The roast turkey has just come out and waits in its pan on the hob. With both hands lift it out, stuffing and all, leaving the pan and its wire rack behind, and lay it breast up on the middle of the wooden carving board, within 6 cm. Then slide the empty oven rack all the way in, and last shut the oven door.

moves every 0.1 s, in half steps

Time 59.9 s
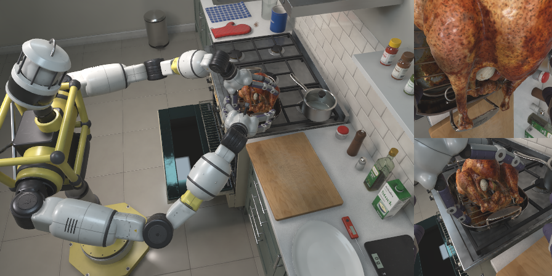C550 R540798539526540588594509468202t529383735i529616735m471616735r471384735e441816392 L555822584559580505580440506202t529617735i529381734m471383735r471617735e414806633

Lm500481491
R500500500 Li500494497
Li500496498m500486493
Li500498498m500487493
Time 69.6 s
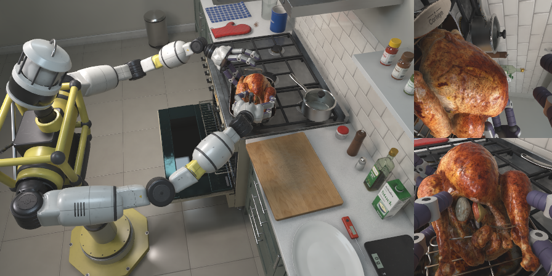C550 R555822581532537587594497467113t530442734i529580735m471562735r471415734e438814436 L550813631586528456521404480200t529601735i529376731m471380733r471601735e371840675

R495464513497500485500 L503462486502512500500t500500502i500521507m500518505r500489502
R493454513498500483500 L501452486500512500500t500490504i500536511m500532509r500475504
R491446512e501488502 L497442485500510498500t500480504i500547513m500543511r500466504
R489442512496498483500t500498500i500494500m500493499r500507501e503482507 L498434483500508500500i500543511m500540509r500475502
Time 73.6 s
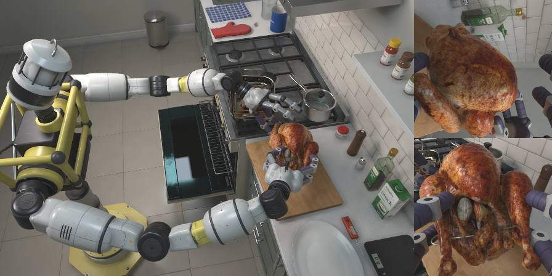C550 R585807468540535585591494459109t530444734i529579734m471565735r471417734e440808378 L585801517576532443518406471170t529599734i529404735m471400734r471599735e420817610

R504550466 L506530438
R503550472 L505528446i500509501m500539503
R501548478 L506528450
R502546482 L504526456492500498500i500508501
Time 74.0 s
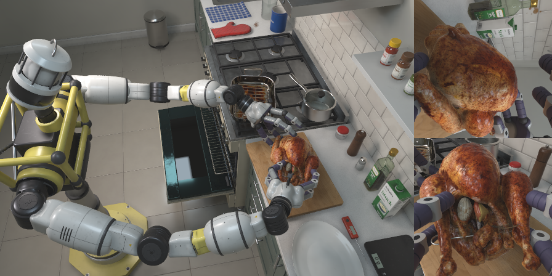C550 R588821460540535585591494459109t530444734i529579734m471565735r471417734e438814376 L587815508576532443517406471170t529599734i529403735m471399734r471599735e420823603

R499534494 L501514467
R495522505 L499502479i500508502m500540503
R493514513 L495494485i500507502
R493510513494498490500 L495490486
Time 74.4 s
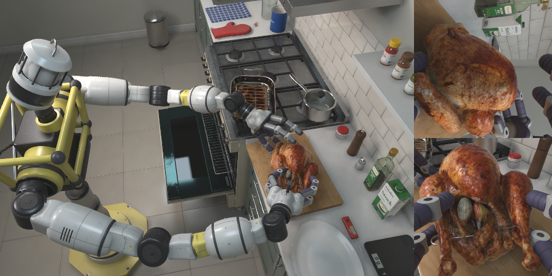C550 R588830458540535584591494459109t530444734i529579734m471565735r471417734e438817376 L587824506576531443517406471171t529599734i529402735m471399734r471599735e420828601

R495502513495498495500 L496486491492498498500i500507501
R495494511497496497500 L493482496m500541503
R497488512496496499500 L494480501i500506501
R498490510496498501500i500497501m500494500r500504501 L495488503492498500500
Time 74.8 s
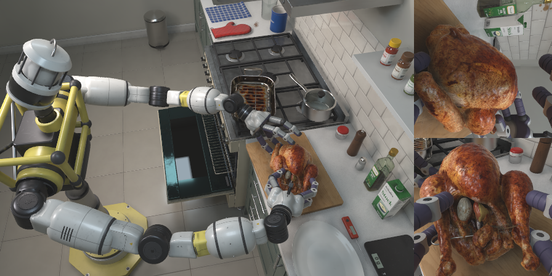C550 R588832458539536585591499459111t529442734i529579734m471564735r471417735e438816378 L587827507576531443517406472167t529599734i529407736m471404735r471599735e419830602

R500490508497498503500t500488502i500506502m500508502r500495502 L495492505492498500500i500502501
R500494508497496503500t500460504i500517503m500526503r500486502 L496496507i500496500m500533502e494518501
R500498508497496505500t500446501i500533500m500548500r500470500 L497496505494498501500i500494499m500529501
R501506502497498505500t500455497i500524499m500536498r500473498 L499496504i500494499m500523501
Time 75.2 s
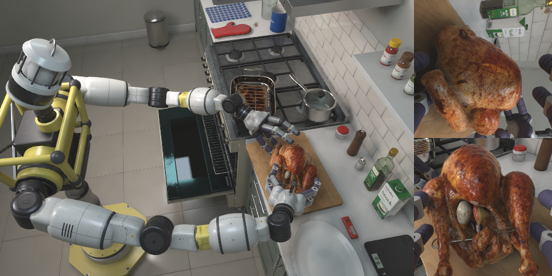C550 R588832459535538586592504461186t530394737i529605736m471602738r471393736e441809384 L586829510576530443517405474170t529599734i529403735m471417737r471599735e417833603

Rt500481497i500518498m500524497 Lm500517501
Rt500494499m500510498 L499488498i500498499m500512501
R499498498t500496499i500504499 Lm500509501
Rr500499500 Lm500506500
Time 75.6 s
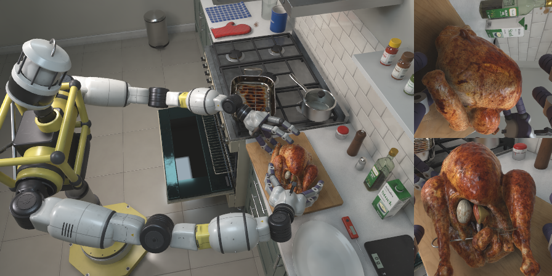C550 R588832459535538585592504461202t530381735i529616735m471616735r471384735e441807385 L586829509576529442517405474173t529599734i529401735m471416737r471599735e417834604

Rt500501500 Lm500504500
Lm500502500
Rt500502500 L500496500m500501500
Lm500499500
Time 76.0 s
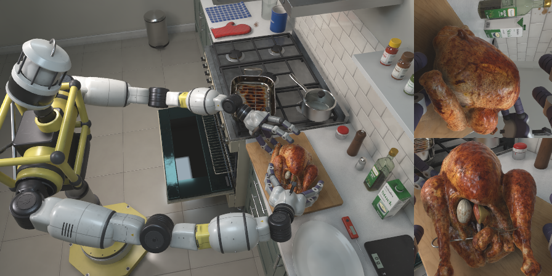C550 R588832459535539585592504461202t530383735i529617734m471616735r471383735e441807385 L586828509576529442517405475173t529599734i529401734m471411736r471599735e417834603

R500498500 L493498503m500498500
L486500507501500502500m500497500
R499498498 L476502513503500505500m500496499
R499498498 L470500515504500507500m500495499
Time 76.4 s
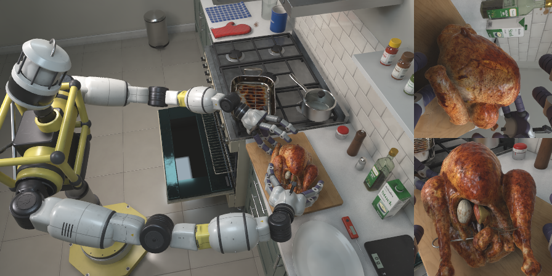C550 R588832458535539585592504461202t530383734i529617734m471616735r471383735e441807385 L582828511576531443519405474173t529599734i529401734m471407736r471599735e416835606

R499498496 L466500513504500509500m500494499
R499498496 L465498508504502507500m500495499
R497498495 L463494500505502505500
L463492493505502505500
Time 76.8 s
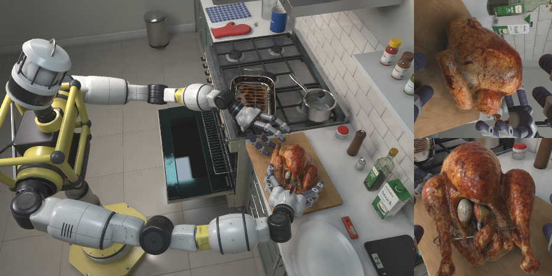C550 R588831458535539585592503460202t530383734i529617734m471616735r471383735e441808384 L574826512575536445523407471173t529599734i529401734m471402735r471599735e414836613

L469492491503502505500
R500498500 L479494493501502504500
R500500500500500502500 L489500495
hold
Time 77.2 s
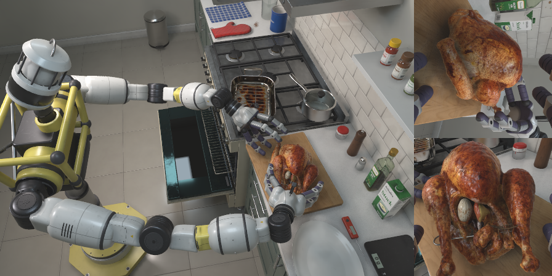C550 R588831457535539585592504460202t530383734i529617734m471616735r471383735e441808384 L570825511574538445525408470173t529599734i529401734m471401735r471599735e414836615

hold
L500500500
hold
R499496496 L490498500500498502500
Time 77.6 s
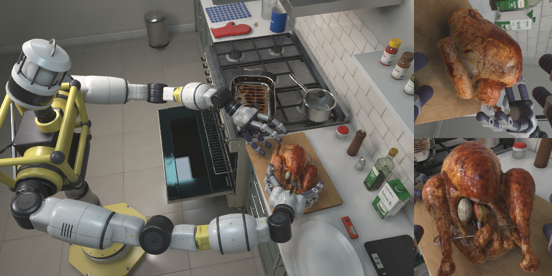C550 R588832457535539585592504460202t530383734i529617734m471616735r471383735e441808384 L570825511574538444525408470173t529599734i529401734m471401735r471599735e414836615

R496494491 L479496501497496503500t500495500i500504500m500503500r500497500
R492490484 L457492500493494504500t500487500i500513500m500512500r500489500
R489486475 L436488499490490506500i500513500m500512500r500489500
R485482468 L416484501488486507500t500493500i500513500m500512500r500489500
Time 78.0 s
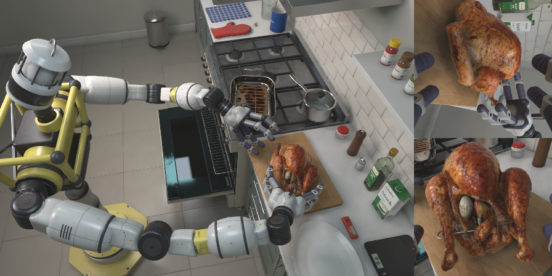C550 R586829453535540585592504460202t530383734i529617734m471616735r471383735e440810379 L559823511576538448531407478148t529587734i529413734m471413735r471589735e410841619

R483478459 L402484506483484510500t500497500i500513500m500512500r500489500
R481478459 L399488519483484510500t500496500i500513500m500512500r500488500
R482480463 L404496533483486510500t500494500i500513500m500512500r500488500
R485482466 L411502547485486513500t500492500i500513500m500512500r500488500
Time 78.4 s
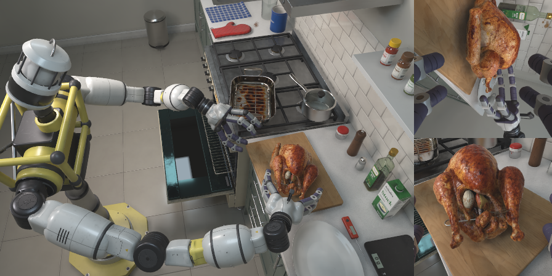C550 R582825444536540585591504460202t530383734i529617734m471616735r471383735e437813369 L537821517580536453539408495126t529581734i529429734m471428735r471574735e401853626

R487480468 L415506556485486513500t500491500i500512500m500512500r500488500
R487482468 L419508565485486511500t500491500i500512500m500512500r500488500
R486484470 L422512568485486511500t500491500i500512500m500512500r500488500
R487486468 L422514570485486511500t500489500i500512500m500512500r500488500
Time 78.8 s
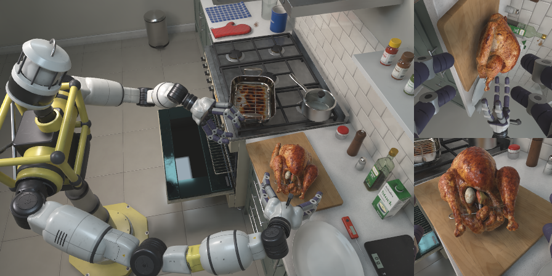C550 R580821437536539585591504460202t530383734i529617734m471616735r471383735e435813363 L519823532583537458545411511099t529569734i529445734m471443735r471559735e390863636

R486484470 L422514570487486511500t500488500i500512500m500512500r500488500
R486484472e492506484 L426516569487484513500t500488500i500512500m500512500r500488500
R484484472500500500500e489512479 L428522571485484513500t500488500i500512500m500512500r500488500
R480484473500502500500e485514468 L430532570485484513500t500488500i500512500m500512500r500488500
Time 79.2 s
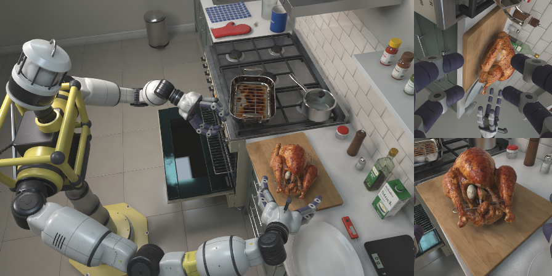C550 R577818432536539585591504459202t530383734i529617734m471616735r471383735e433815358 L504826545585538463549416526071t529555734i529458734m471456735r471546735e376872645

R477478476502502500500 L434538571484482515500t500488500i500505500m500511500r500488500
R473480475502504500500 L439552566482482514500t500488500i500505500m500505500r500495500
R473484477502504500500 L446562565482482514500t500488500m500504500r500494500
R467480482502504500500 L453572561482482514500t500499500m500503499r500496499
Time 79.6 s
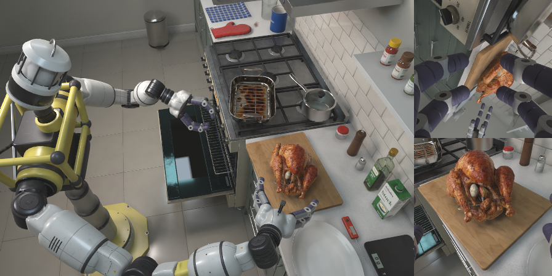C550 R571813426540539583589504455202t530383734i529617734m471616735r471383735e427819348 L489838562586541469552427546045t529537734i529466734m471466735r471535735e358881651

R464480485502506500500 L462580559482482516500t500495498i500512497m500513496r500486496
R464482487500506500500 L469588552482484516500t500499500i500501500m500502500r500498500
R462484489500506500500 L474594547482484514500t500491498i500509497m500508498r500492498
R461482493502506500500 L479594544482484514500t500501501i500495502m500494502r500506502
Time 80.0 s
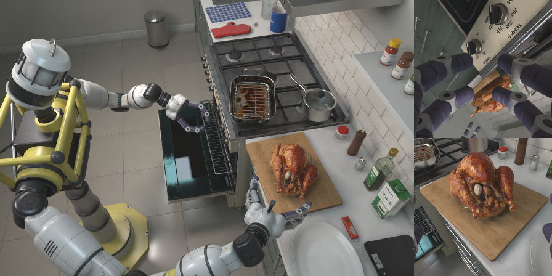C550 R564809423546540580586504449202t530383734i529617734m471616735r471383735e419823336 L483855572584545471553439560037t529534733i529472733m471473733r471528733e339890653

R461484493502506500500 L482596543482484514500t500499500i500501500m500500501r500499500
R463484493502506499500 L484598543482482514500t500500502i500494502m500494502r500506502e423532486
R464484496502506500500 L484594541483482512500e426530483
R468486497502506500500 L484598541483482512500e427530479
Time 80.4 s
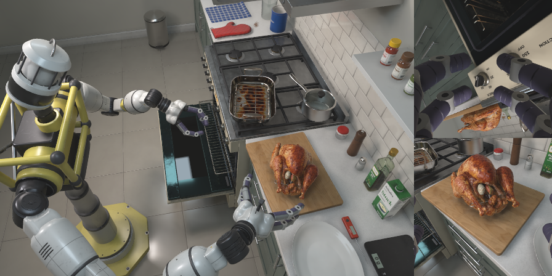C550 R556805422552539576582504443202t530383734i529617734m471616735r471383735e412826327 L479876581583549474550455574039t529533735i529469734m471469734r471531734e321897650

R472488496500504500500 L482596541483482512500e430528475
R476490496500502500500 L483596539485482513500e433526472
R478490497502502500500 L482598541483482512500e433524470
R482494498502502500500 L482596541483482510500e438524467
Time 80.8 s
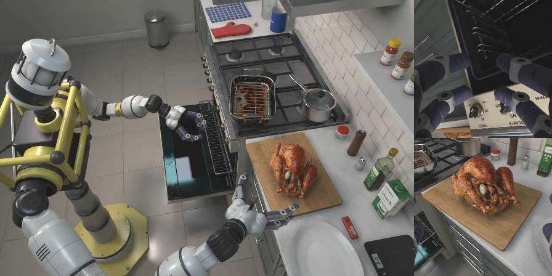C550 R550803421555539574579504439202t530383734i529617734m471616735r471383735e407826321 L474900591581553477543472586039t529532735i529468735m471468735r471532735e306902645

R486496497 L482596541483480510500e441522463
R490496498500500500500 L484596543485480511500e446522460
R494496499 L482594541483480510500e452520460
R496498499500500502500 L482594541483480510500e456520459
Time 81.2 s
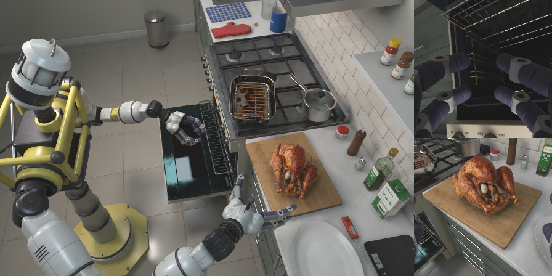C550 R548802420556539573578504438202t530383734i529617734m471616735r471383735e405826319 L470921601580557480532488594039t529532735i529468735m471468735r471532735e293907638

L483594539485478511500e461518456
R500498500500500500500 L483594539485478511500
R500500500 L483594539485478511500
R500502500 L486596542483478510500e479516458
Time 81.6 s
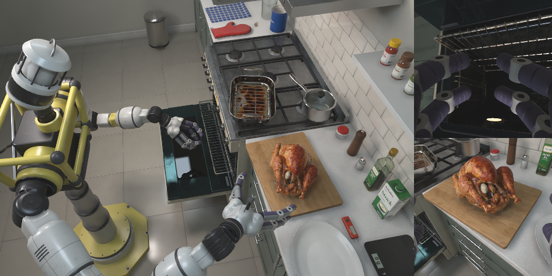C550 R547802420556539573578504438202t530383734i529617734m471616735r471383735e405826319 L467942610578560484518503598039t529532735i529468735m471468735r471532735e285910630

L490596541483480510500e488512464
L507590541488482509500e508512467
L525590541488482509500e530514468
L543572535492486508500e549514477
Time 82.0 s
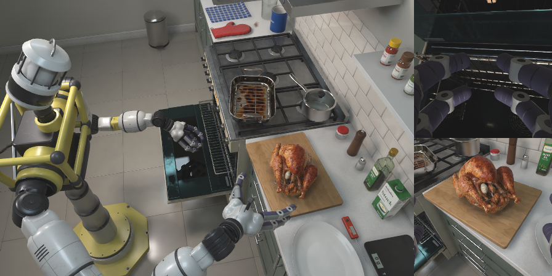C550 R548802420556539573578504438202t530383734i529617734m471616735r471383735e405826319 L469963619576564486505516599039t529532735i529468735m471468735r471532735e287912624

L553552527495490505500e559510483
L548526515
L535512508
L518504504
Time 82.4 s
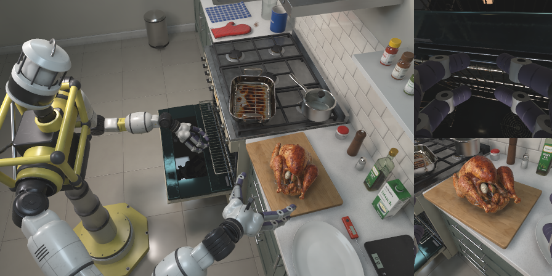C550 R548802420556539573578504438202t530383734i529617734m471616735r471383735e405826319 L478969622576564487502518598039t529532735i529468735m471468735r471532735e297913623

hold
hold
L512498501
L524500502
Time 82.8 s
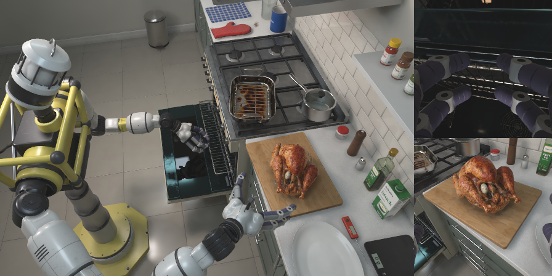C550 R547802420556539573578504438202t530383734i529617734m471616735r471383735e405826319 L480969623576564488501517599039t529532735i529468735m471468735r471532735e298913622

L540500503500498502500
L551500504
L564500509e565494505
L577496512
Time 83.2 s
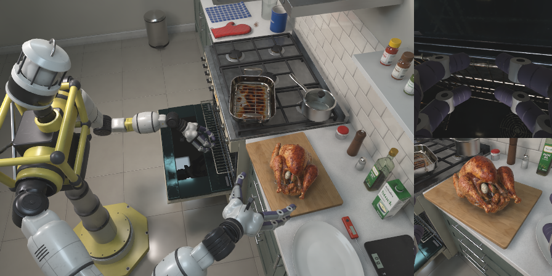C550 R547802421556539573578504438202t530383734i529617734m471616735r471383735e405826319 L489969624575565488500517598038t530531734i529468735m471468735r471532735e309913622

L587496516t499502500
R500500498 L587496516t499503500
L583496515
L581496515502500499500
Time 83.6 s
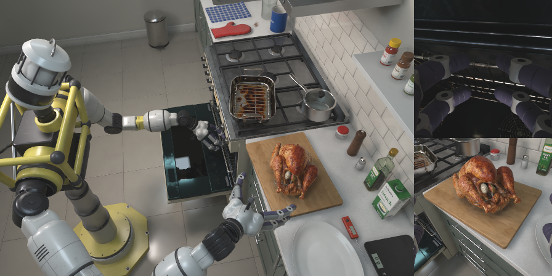C550 R548802420556539573578504438202t530383734i529617734m471616735r471383735e405825319 L510969627575565488501518598039t530532734i529468735m471468735r471532735e328909623

L571496515t499503501
L555496513
R498500500 L541496510
L535498508
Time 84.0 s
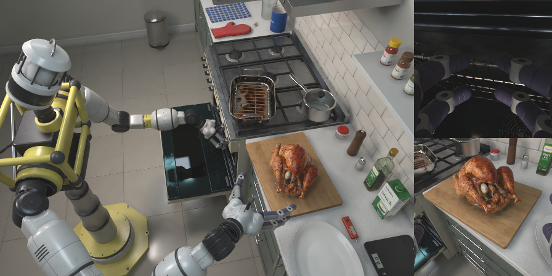C550 R547802420556539573578504438202t530383734i529617734m471616735r471383735e405826319 L521969630575565488501518598039t529532734i529468735m471468735r471532735e341905623

L532498505
L525498506
L522496503t499506503
R502500500 Lt499509504
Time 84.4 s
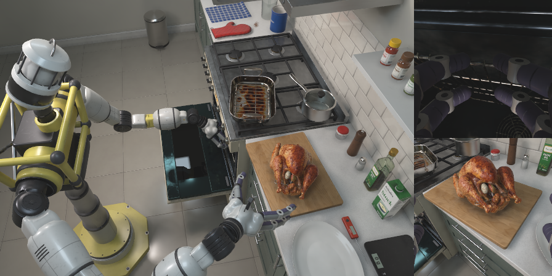C550 R547802420556539573578504438202t530383734i529617734m471616735r471383735e405826319 L523970631574567489499517598034t530527732i529468735m471468735r471532735e345904622

Lt498511505
Lt498512505
R502502500 L517496498t498513505
L509496498t497514505
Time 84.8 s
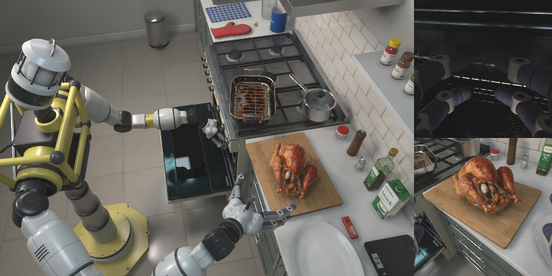C550 R547802420556539573578504438202t530383734i529617734m471616735r471383735e405826319 L523969631573567490498517599036t531529733i529468735m471468735r471532735e345904621

L494496499t497514505
R500500500 L467494500t497514504
L437492504
R498498500 L407496501t500499499e401522526
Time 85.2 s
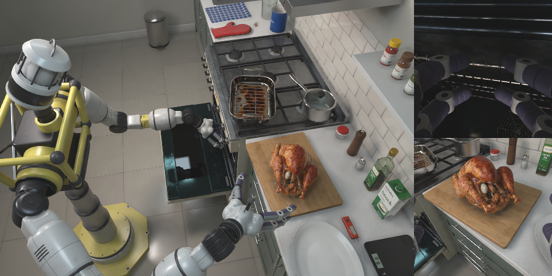C550 R547802420556539573578504438202t530383734i529617734m471616735r471383735e404826319 L514967631575565489499517599050t528543738i529468735m471468735r471532735e337907623

L393498500t502492498
R500500500 L391498499t502491498
L389498499t501494498
L388500496
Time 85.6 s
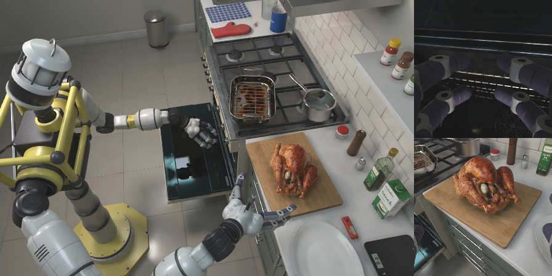C550 R547802420556539573578504438202t530383734i529617734m471616735r471383735e405826319 L490966631575565490500516599040t529533735i529468735m471468735r471532735e313911625

R500500500 L389502492e386502512
L392506487499502498500e387498508
L392510487e387494502
L389512484499502498500e385490498
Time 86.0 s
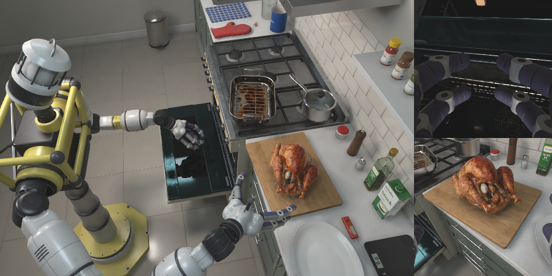C550 R547802420556538573578504438202t530383734i529617734m471616735r471383735e404826319 L467966628576564490500516599040t529533734i529468735m471468735r471532735e288912625

L391510483e386486496
L392512481499502498500e388482494
L392512481500500498500e389476492
L392512481501500496500
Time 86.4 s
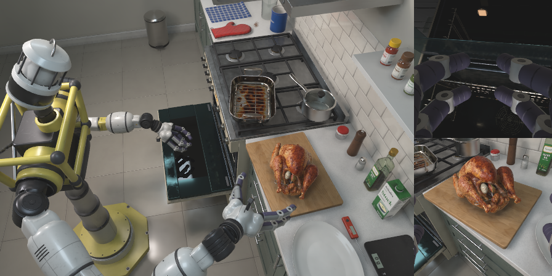C550 R547802420556539573578504438202t530383734i529617734m471616735r471383735e405826319 L444968625578562490500515599040t529533734i529468735m471468735r471532735e264908623

L390512480
L390512480499502498500e393456493
L390512480499502498500e393450500
L391512483499500498500e398446499
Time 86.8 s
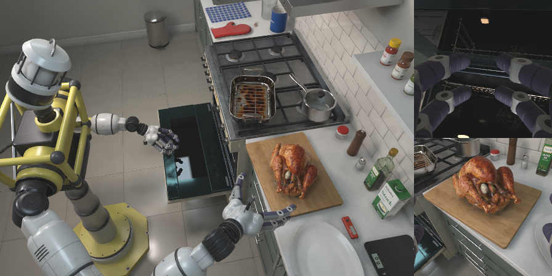C550 R547802420556539573578504438202t530383734i529617734m471616735r471383735e405826319 L421970621579561490501515599040t529533734i529468735m471468735r471532735e241900619

L389512482499500498500e400440499
L390510480500502498500e403434502
R500500502 L390512480501500496500e409430503
L395520482501498496500e418434497
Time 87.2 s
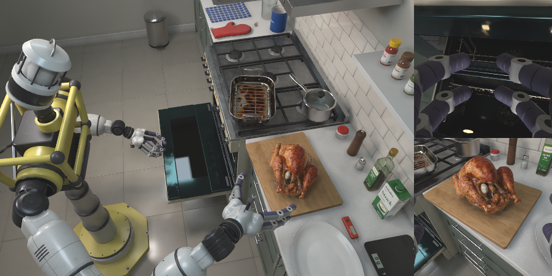C550 R547802420556539573578504438202t530383734i529617734m471616735r471383735e405826319 L398972617581559491500514599040t529533734i529468735m471468735r471532735e221887618

L397536482501498496500e429442485
L410558483506494493500
L425578486508488492500
L449594488510484492500
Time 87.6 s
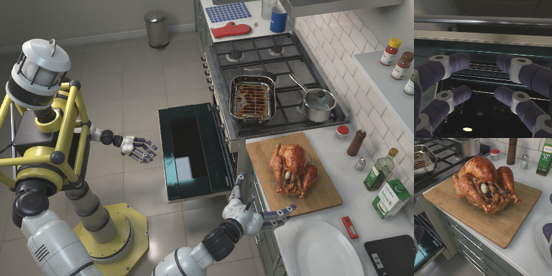C550 R547802420556539573578504438202t530383734i529617734m471616735r471383735e405826319 L380986614584554499495509599040t529533734i529467735m471468735r471532735e209879609

L473604492512482495500
L490606491512482495500
L496610493512480495500
L501610494513480497500e559558434
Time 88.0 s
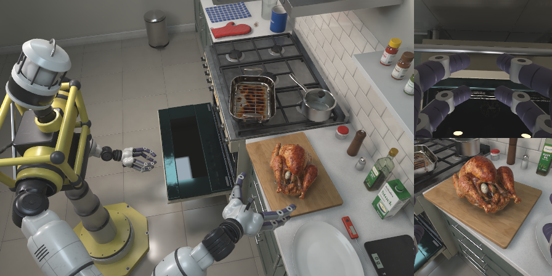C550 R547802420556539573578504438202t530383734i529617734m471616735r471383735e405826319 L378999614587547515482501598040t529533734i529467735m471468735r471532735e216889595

L506608493513482497500e568558446
L519606498511482498500
L533598500506484499500
L554580507503490503500
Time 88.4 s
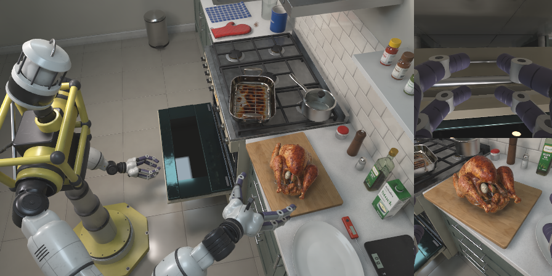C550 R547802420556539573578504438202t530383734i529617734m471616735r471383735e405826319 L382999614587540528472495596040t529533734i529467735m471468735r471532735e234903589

L568566510503494505500
L575550512501496506500e582540476
L577544512e576534481
L572536515e572526492
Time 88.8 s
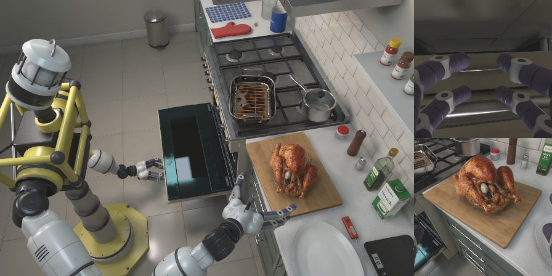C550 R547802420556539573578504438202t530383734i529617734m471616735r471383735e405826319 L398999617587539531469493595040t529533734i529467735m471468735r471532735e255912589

L567532512
L550524508
L530514505
L510506502
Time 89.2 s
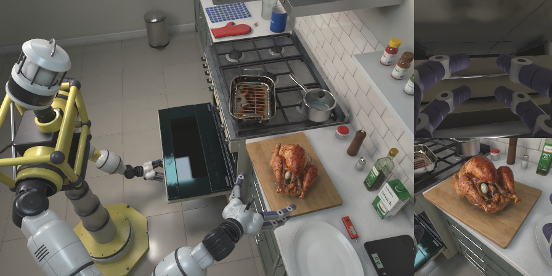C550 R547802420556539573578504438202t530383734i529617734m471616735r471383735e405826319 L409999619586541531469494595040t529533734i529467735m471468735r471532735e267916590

hold
hold
L500500500
L502498500
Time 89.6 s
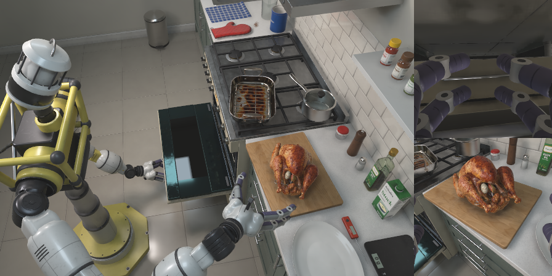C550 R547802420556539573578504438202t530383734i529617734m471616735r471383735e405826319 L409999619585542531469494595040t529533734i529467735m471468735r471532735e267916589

L502490500
L500478500500500502500
L500460500
L502442500500500502500
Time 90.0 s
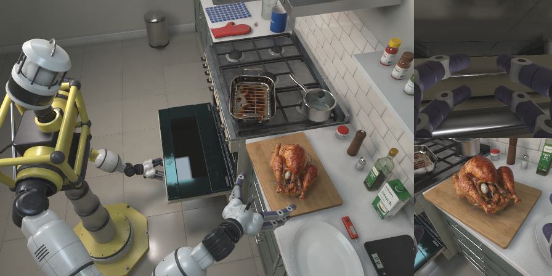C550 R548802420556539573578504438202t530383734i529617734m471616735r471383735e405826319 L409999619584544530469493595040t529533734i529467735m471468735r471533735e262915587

L500424500497502503500e438482457
L504398501498504501500m500499500e432476447
L509384504495506503500
L515382506493508504500
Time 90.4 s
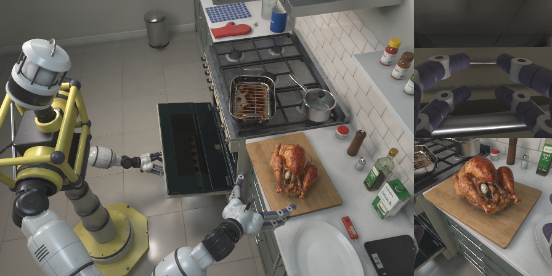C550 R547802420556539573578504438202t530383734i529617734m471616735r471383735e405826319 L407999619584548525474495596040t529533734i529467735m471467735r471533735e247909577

L519380507493508504500r500500499
L521384507493508504500e484486428
L522388509495508505500e496490437
L526392510495508505500e510496449
